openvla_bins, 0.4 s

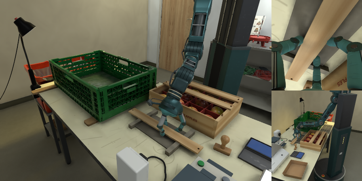R 146 170 772, 0 89 46, 73 -31 61, 55, tips 0 -41 152, 28 16 151, -29 17 151. Base. Camera 532, 0 -89 -45

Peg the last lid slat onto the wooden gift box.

128 95 111 128 128 128 69 128 128 128 130 128 128 126 128 128 128 128 128
